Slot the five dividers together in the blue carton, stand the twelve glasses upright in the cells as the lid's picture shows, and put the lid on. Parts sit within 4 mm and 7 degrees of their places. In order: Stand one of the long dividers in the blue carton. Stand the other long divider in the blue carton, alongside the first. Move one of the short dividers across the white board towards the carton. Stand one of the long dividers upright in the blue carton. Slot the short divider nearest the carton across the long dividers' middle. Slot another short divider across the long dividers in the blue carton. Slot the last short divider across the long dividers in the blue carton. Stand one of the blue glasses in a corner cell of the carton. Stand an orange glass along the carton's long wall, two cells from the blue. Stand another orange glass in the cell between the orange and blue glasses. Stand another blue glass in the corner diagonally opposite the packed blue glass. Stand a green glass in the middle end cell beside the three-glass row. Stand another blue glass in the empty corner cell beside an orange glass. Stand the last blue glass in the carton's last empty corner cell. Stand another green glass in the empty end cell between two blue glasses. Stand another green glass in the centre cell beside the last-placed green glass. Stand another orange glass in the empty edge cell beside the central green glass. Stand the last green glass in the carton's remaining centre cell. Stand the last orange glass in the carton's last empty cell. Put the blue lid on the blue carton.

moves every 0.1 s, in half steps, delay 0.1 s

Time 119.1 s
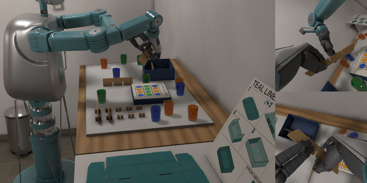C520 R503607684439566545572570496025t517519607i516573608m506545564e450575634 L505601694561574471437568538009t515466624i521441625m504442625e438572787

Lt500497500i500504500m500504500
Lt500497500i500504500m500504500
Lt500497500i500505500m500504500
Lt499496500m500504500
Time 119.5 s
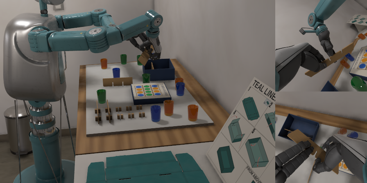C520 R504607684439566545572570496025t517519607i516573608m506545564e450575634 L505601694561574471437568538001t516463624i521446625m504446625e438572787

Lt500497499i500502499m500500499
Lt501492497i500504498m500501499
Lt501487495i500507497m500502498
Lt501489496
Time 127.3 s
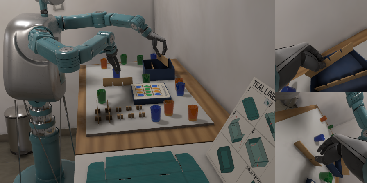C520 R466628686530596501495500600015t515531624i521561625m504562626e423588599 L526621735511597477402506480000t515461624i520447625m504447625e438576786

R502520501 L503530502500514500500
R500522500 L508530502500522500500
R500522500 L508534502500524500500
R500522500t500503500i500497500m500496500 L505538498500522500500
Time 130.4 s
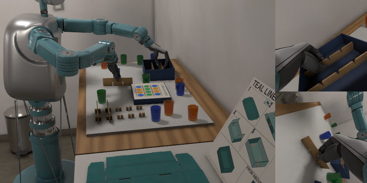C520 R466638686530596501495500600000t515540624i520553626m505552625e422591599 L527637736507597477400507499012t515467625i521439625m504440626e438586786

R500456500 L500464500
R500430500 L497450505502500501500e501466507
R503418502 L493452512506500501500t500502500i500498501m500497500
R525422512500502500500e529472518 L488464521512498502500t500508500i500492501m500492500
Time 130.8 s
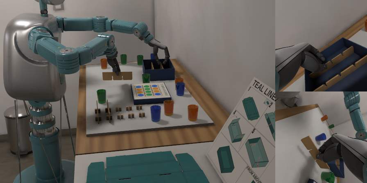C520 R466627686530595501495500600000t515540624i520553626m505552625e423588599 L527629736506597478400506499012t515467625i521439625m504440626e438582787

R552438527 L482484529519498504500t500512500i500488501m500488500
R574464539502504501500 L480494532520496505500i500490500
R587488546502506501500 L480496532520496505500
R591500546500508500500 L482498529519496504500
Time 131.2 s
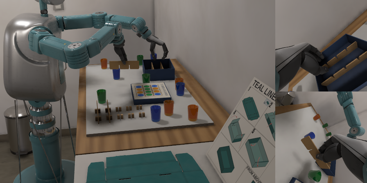C520 R478616692529596501497499600000t515540624i520553626m505552625e431585605 L523626743504599490400504498034t515478625i521428626m504428626e438577790

R593504547 L484498525516498504500
R593504547501506498500e551498572 L489498515510498503500
R593504547501508498500e546492574 L496498507
R594504548501508498500
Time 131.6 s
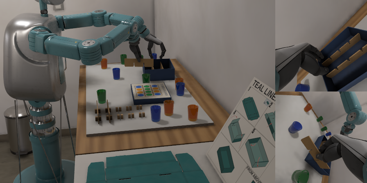C520 R497617702528596500502499600000t515540624i520553626m505552625e443585620 L520625747502600500400502496036t515479625i521427626m504427626e437574793

R591504551501506498500 L500500500
R581506559
R566506567499504497500
R544508568
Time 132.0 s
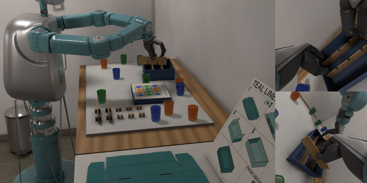C520 R515617714528596500505499600000t515540624i520553626m505552625e452584639 L520625747502600500400502496037t515479625i521427626m504427626e437574793

R528508564
R518506554
R513504546
R508502527
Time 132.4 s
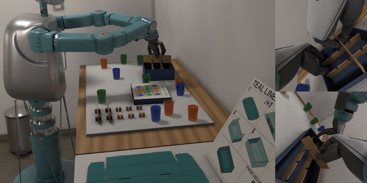C520 R521619727529596499506499600000t515540624i520553626m505552625e455583658 L520625747502600500400502496037t515479625i521427626m504427626e437574793

hold
hold
hold
R500502500
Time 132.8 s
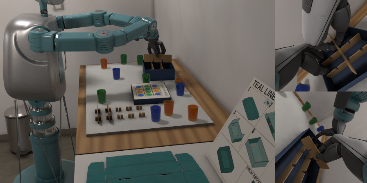C520 R521619728529596499506499600000t515540624i520553626m505552625e455583659 L520625747502600500400502496037t515479625i521427626m504427626e437574793

hold
L500502500
R500506500503500499500 L500508500
R500512500504502497500 L500514500
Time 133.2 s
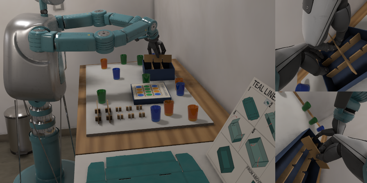C520 R521619729529596500506498600000t515540624i520553626m505552625e455583659 L520626747502600500400502496037t515479625i521427626m504427626e437575793

R500516500 L500518500
R500518500500498500500 L500518500
R499518502500486500500 L500518500
R500514500500476500500 L500516500
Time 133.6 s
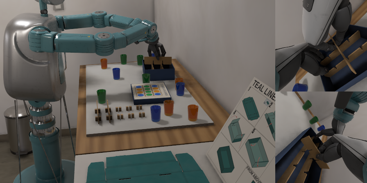C520 R521623729530595501503497600000t515540624i520553626m505552625e455586659 L520630747502600500400502496037t515479625i521427626m504427626e438577793

R501510498500474500500 L500510500
R498508499500476500500
R498504499500486500500
hold
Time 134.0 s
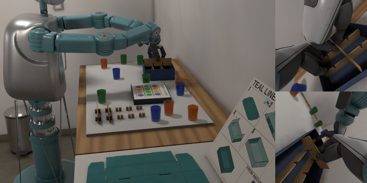C520 R521625729530595506487497599000t515540624i520553626m505552625e455586663 L520631747502600500400502496037t515479625i521427626m504427626e438577793

hold
hold
L500502500
L500506500502500501500
L500506500
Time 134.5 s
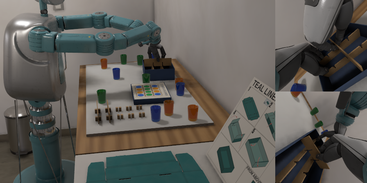C520 R521625729530595506487497599000t515540624i520553626m505552625e455586663 L520631747502600500400502496037t515479625i521427626m504427626e438577792

L500506500
R500500500500498500500 L500504500
L500504500
hold
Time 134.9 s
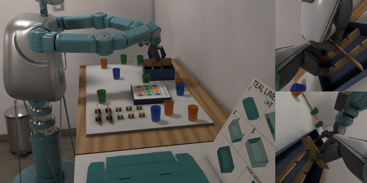C520 R521625729529595507487497599000t515540624i520553626m505552625e455586663 L520632747502600500400502496036t515479625i521427625m504427626e438578792

R502500501
Li500499500
hold
Lt501501500
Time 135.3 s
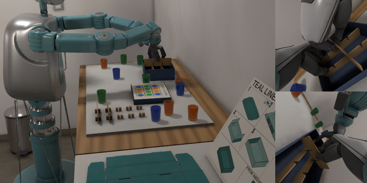C520 R521625729529595507487497599000t515540624i520553626m505552625e455586664 L520632747502600500400502496036t515479625i521427625m504427626e438578792

L500506500
L500510500
L498510499
L498510499t501500499
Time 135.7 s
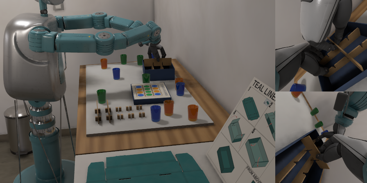C520 R521624729530595507487497599000t515540624i520553626m505552625e455586664 L520632747503600500400503496037t515480625i521427625m504427626e438578792

hold
hold
Lm500499500
hold
Lt499500500
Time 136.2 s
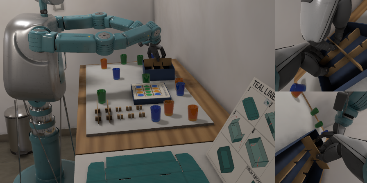C520 R521624729529595507487497599000t515540624i520553626m505552625e455586664 L521632747503600500400503496037t516480624i521427625m504427625e438578792

L498512499500502500500
hold
Lt500500501m501499500
hold
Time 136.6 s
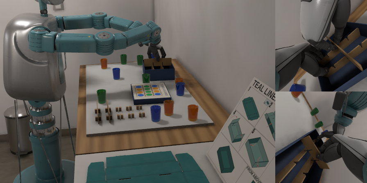C520 R521624729530595507487497599000t515540624i520553626m505552625e455586664 L520632747504600500400504497037t515479624i521427625m504427625e438578793

hold
R501506498
R501512498 Lm499500500
R503514499 L500514500t500502501
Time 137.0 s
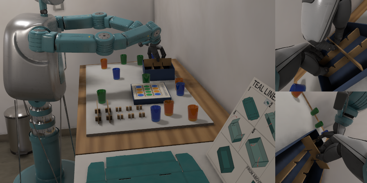C520 R521626728530595507487497599000t515540624i520553626m505552625e455587663 L520632747503600500400503497037t515478624i521427625m505427625e438578793

R503512499
R502514501
R503516499 Lt500502500
R502518501 Lt500502500
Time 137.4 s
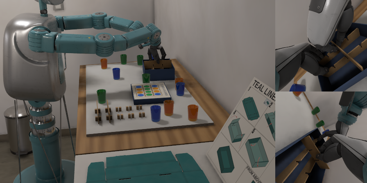C520 R521628728530595507487497599000t515540624i520553626m505552625e454588664 L520632747503600500400503497037t515479625i521426625m504427625e438578793

R500520500
R500522500t501511496i500491496 Lt500503500
R503520499
R503522499
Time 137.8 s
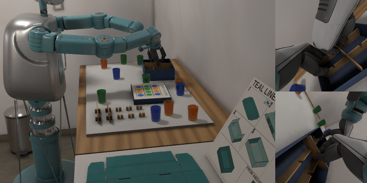C520 R521632728530595507487497599000t515540624i521553625m505552625e454590664 L520632747504600500400504497037t515480624i521428625m504427625e438578793

R501524498 Lm501499500
R500526500e499504497
R501526498
R503514499
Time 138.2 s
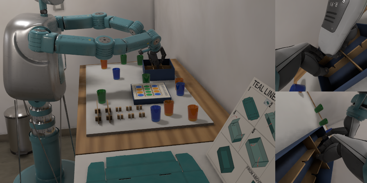C520 R521636728530595507487497599000t515540624i521553625m505552625e454591663 L521632747504600500400504497038t515480624i521427625m505427625e438578793

hold
hold
Rt501508498i500493498m500497499 L499504502t500503501i500497501m499498501
R501502498500502500500t500503499i500498499m500499499 L499496502500500500500e502490501
R501502498t500499500i500501500m500501500 L500488500t500504500
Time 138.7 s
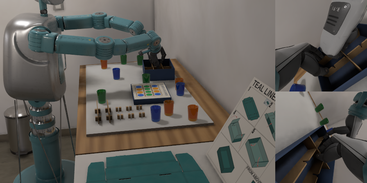C520 R521637728530595507487497599000t516539624i522553626m505552625e454591663 L520632747503600500400503497040t515481625i521426626m504426626e438578793

Rt500499500m500501500 L500482500t500502500i500499500
Rt500498500i500502500m500502500 L500486500t500499499i500500499m500500499
Rt500498500i500502500m500502500 Li500501499
Rt500495500i500506500m500507500
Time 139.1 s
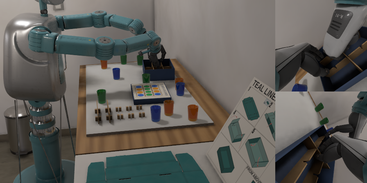C520 R521637728530595506488497599003t515537624i522556626m505555625e454592663 L520629747504600500400504497042t515482624i521425625m504425625e437576793

Rm500506500 Lt500499500
hold
hold
R500480500 L500486500t500495500i500505500m500505500
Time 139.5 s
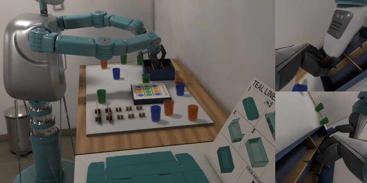C520 R521637728530595506488497599013t515533624i521561626m505560625e454592663 L520629747504600500400504497041t515481624i521425625m504425625e437576793

R499456497500502500500t500499500m500501500 L500470500t500490500i500511500m500511500
R497434489501504503500 L500464500t500489500i500512500m500511500
R492430477499506506500 L500470500t500495500i500505500m500504500
R482450454499512511500 L500482500t500496499i500502499m500501499
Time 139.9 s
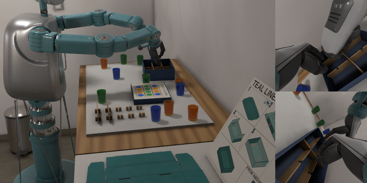C520 R520627727529596506489497599014t515533624i521561626m505561625e454588661 L520624747504600500400504497022t515472624i521436625m504435625e437574793

R473474434498518515500 Lt500500501i500502500m500502500
R466492417499522518500 L498500499500502500500t500497500i500503500m500504500
R463498411498524520500e480502404 L497502496500504500500
R460504407500524521500e475500406 L492502493502512501500t500495499i500502500m500501500
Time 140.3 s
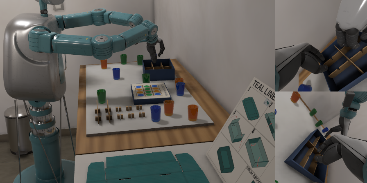C520 R514622712519598502503498600014t515532624i521561626m505561625e453586646 L520622747504600500400504498018t515470625i521438625m504437625e437573794

R461506410500524521500 L485500485504520500500t500498500m500501500
R464512413500524521500 L477500480504530500500t500497499i500502499
R468516422501522519500 L472500475504536500500t500500501i500499500
R477516443502514513500 L472500475504538500500t500501500i500499500
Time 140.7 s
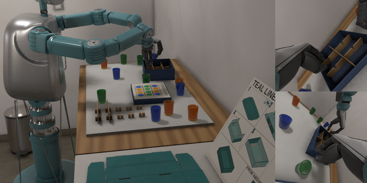C520 R505624691504600499523500597014t515532624i521561626m505561625e446587624 L516622743504600502402503518012t515467624i521440625m504438625e436573797

R486512464502508508500 L471500474504538500500i500499501e496496516
R494506485500504504500 L471502474503538499500e496496516
R497502496 L472500475503538499500
L472500475504538500500
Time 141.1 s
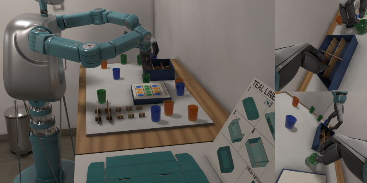C520 R503626687500600500527500596014t515532624i521561626m505561625e443588621 L511622738505600504409503541014t515468624i521439626m504439625e436572799

L471500474504538500500
L471500474504538497500
L471500474504538497500
L471502474504538497500
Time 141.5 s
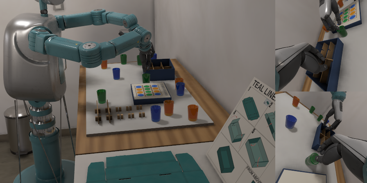C520 R503626687500600500527500596014t515532624i521561626m505561625e443588621 L505622733508600505424503565014t515468624i521439626m504439625e435574801

L471500474504538497500
L471500474504538497500
L471500474502538497500
L471502474502540497500
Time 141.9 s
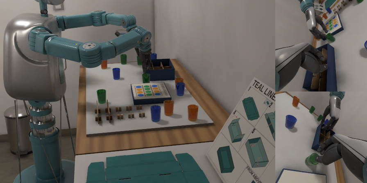C520 R503625687500600500527500596014t515532624i521561626m505561625e443588621 L499622728512599505445502583014t515468624i521439626m504439625e435576801

L471500477502540497500e504506493
L471500477502538497500
L472500475502538497500
L471502474502538497500
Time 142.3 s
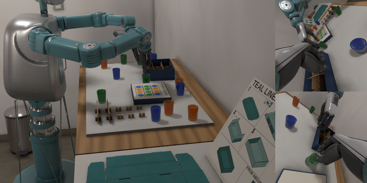C520 R503626687500600500527500596014t515532624i521561626m505561625e443588621 L493622723516599503470502595014t515468624i521439626m504439625e436578801

L471500474502538497500
L470500476500538496500
L471500477500538496500
L471500477500538496500
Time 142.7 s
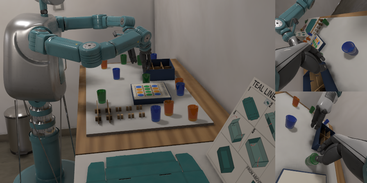C520 R503625687500600500527500596014t515532624i521561626m505561625e443588621 L486622717520598498502501600014t515468624i521439626m504439625e437581798

L472500475500538496500
L471500474500538496500e505502478
L471502477499538497500
L471500477499538497500
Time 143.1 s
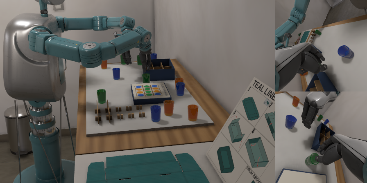C520 R503626687500600500527500596014t515532624i521561626m505561625e443588621 L480622711521597492529501596014t515468624i521439626m504439625e437583793

L471500477500538496500
L472500475498538495500
L472502475497538496500
L472502475497538496500
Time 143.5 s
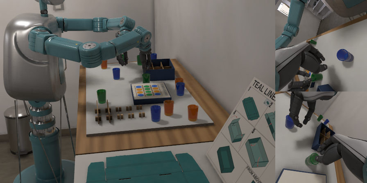C520 R503625687500600500527500596014t515532624i521561626m505561625e443588621 L475622707522597486552500586014t515468624i521439626m504439625e438584789

L471504477497538496500
L473510478497536496500
L475516479499532497500e500504470
L483516486499524497500e501498478
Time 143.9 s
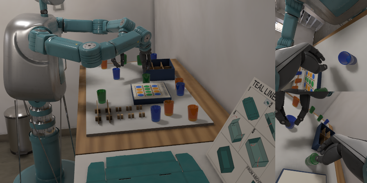C520 R503625687500600500527500596014t515532624i521561626m505561625e443588621 L468624701519596478574500567014t515468624i521439626m504439625e439586781

L489514491498516499500e501496487
hold
L498502499500502500500
hold
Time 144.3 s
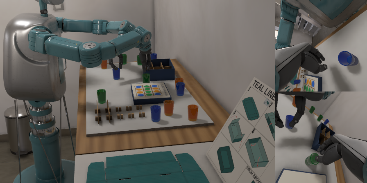C520 R503626687500600500527500596014t515532624i521561626m505561625e443588621 L467626700518595476579500561014t515468624i521439626m504439625e438586780

hold
B501498497
B502490487
B505480472
B507469458
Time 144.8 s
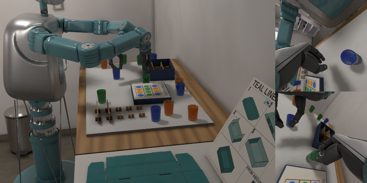C520 R503625681500600499529501596014t515532624i521561626m505561625e442588618 L467626695518595476581500559014t515468624i521439626m504439625e440586777

B508460446
B509454437
R499500497 L499500497 B510450431
B510447428
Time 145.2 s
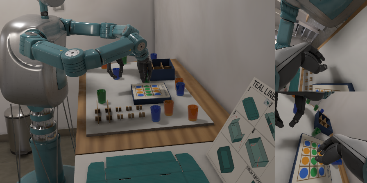C520 R499625631500600500548500588014t515532624i521561626m505561625e426588580 L467626651512595473591500542014t515468624i521439626m504439625e457586735

B510447428
B510450432
B509455438
B508462447
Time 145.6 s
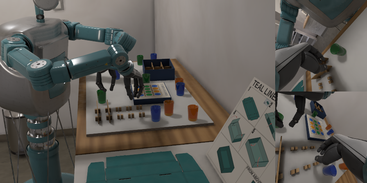C520 R486626585500600500563500578014t515532624i521561626m505561625e408588553 L458626612507596471597500524014t515468624i521439626m504439625e464586701

B506470459
B504480472
B502491486
hold
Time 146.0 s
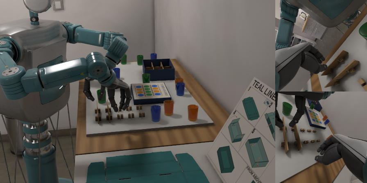C520 R474626559500600500572500570014t515532624i521561626m505561625e389588532 L449626588504596471599500513014t515468624i521439626m504439625e465586672

hold
hold
hold
hold
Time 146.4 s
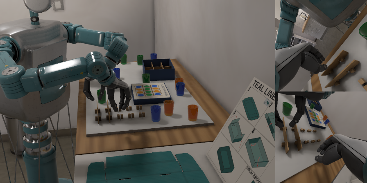C520 R474626560500600500571500570014t515532624i521561626m505561625e390588533 L450626589504595471599500513014t515468624i521439626m504439625e465586673

hold
L503518499e500500500
L504536497t500498500i500503500m500502500e500502500
L505542498t500496500i500506500m500504500e500510500
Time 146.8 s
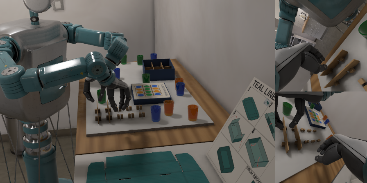C520 R474626560500600500571500570014t515532624i521561626m505561625e390588533 L450628589504595471599500513014t515468624i521439626m504439625e465586673

L503540499m500504500e497518501
L500536500t500496500i500506499m500504500e497520501
L499530502t500496500i500506499m500504500e497516501
L500518500i500505500m500504500
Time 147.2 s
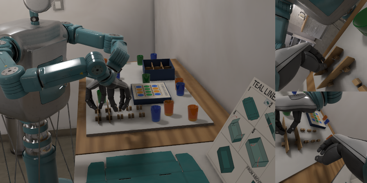C520 R474626560500600500572500570014t515532624i521561626m505561625e390588533 L450636589504595471599500513004t515464624i521446625m504443625e465589672

Lt500496500i500501500m500505500
L500502500t499500500m500502500
Lt500495498i499504498
Lt501491496i499508497m501501498
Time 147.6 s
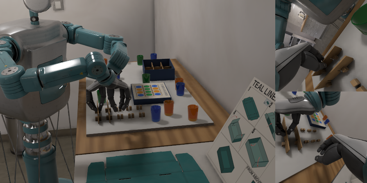C520 R474626560500600500572500570014t515532624i521561626m505561625e390588533 L450638589504595470599500513001t515463625i521447626m504447625e465590672

Lt502487495i499510496m501502498
R500498500 L500496500m500503498
R500492500 L500478500
R500484500 L501456503t501489497
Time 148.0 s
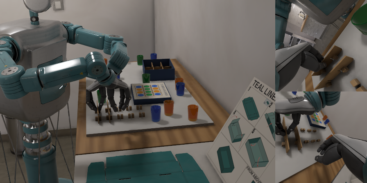C520 R474625560500600500571500570014t515532624i521561626m505561625e390588533 L450637589504596471599500513000t515461623i521448625m504447624e465590672

R500480500 L506428515500498500500
R500484500 L513412530500494500500e523452533
R500490500 L525418553500486500500e533454560
L534436574500482500500e537466589
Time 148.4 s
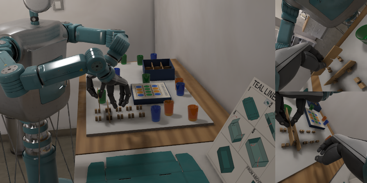C520 R474622560500600500571500570014t515532624i521561626m505561625e390587533 L453620595506595471598500518000t515461624i521448625m504447624e469581680

R500500504500502500500 L542464590500478500500e536484605
R498500508498504499500 L544488598500476500500e529496612
R492502518495512497500 L545498601503476499500e519502614
R486500533492520493500 L545500601503478499500e509502611
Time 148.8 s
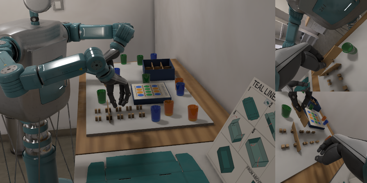C520 R474622561500600499573500568014t515532624i521561626m505561625e389587533 L461616612511595471595499533000t515461624i521448625m504447624e474579697

R480500548490528492500 L546500599502476501500e500500610
R475500557489532491500 L546500599500476500500e492500608
R475500562486534492500 L546500599501476498500e484502606
R475500562486536492500 L546502599503476499500e479502596
